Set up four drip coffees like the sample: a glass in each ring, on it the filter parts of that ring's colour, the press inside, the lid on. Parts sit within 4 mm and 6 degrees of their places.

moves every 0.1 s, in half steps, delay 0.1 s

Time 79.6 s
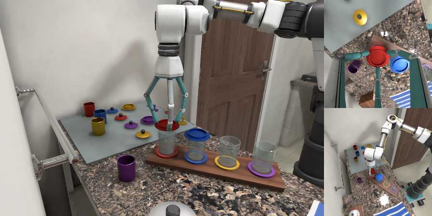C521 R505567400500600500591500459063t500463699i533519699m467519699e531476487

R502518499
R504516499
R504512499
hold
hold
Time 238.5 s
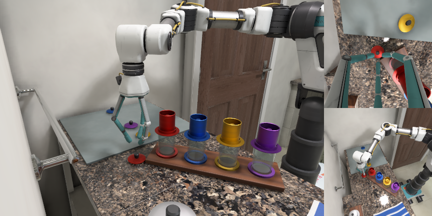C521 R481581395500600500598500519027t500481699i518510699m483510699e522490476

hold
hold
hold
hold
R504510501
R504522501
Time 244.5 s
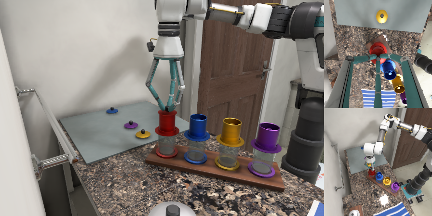C521 R505555400500600500598500519012t500489699i511507699m489507699e523477490

hold
Rt500505498i492496497m506497498
Rt500502499i497499499m502499499
Rt500499500i501500500m499500500
Rt500499500i501500500m499501500
Rt500498500i502501500m499501500
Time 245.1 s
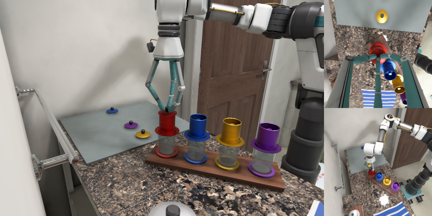C521 R505555400500600500598500519014t500488699i511507699m488507699e523477490

Rt500497500i502501500m498501500
Rt500494500i505503500m496502500
Ri504502500
Rt500496500
hold
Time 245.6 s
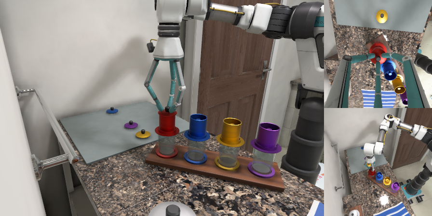C521 R505555400500600500598500519024t500482699i516510700m484509699e523477490

R502496499
R504486499m499500500
R502474501
R495456511e504478507
R485448525e506478523
R468470553e506492543
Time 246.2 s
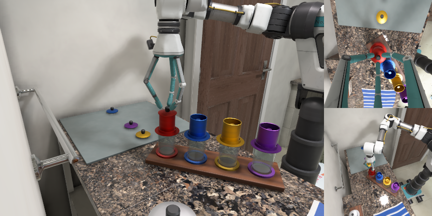C521 R504552401500600500598501519027t500480699i517510700m483510699e524476491

R450504579e506514560
R439538595e507530571
R436558598e507538569
R440570593502500501500e509538563
R444580586
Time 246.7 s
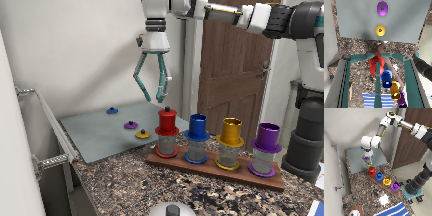C521 R494553416500600500598500519027t500480699i517510700m483510699e525477502

R451594575
R459602563
R473602544500500500500
R485594529
R494572515
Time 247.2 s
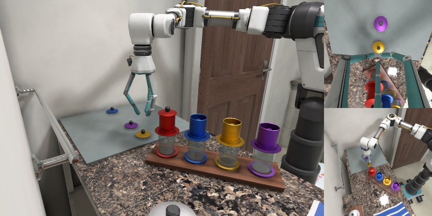C521 R484572431500600500598500519027t500480699i517510700m483510699e527486511

R500548506
R501524502e498506499
hold
hold
hold
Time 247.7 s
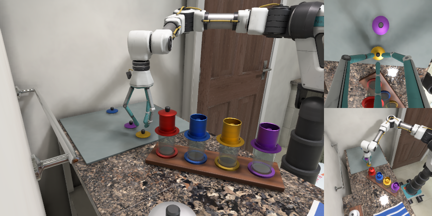C521 R483583433500600500598500519027t500480699i517510700m483510699e527490511

hold
R502510499
R502522499
R502532499
R502532501
R504528501
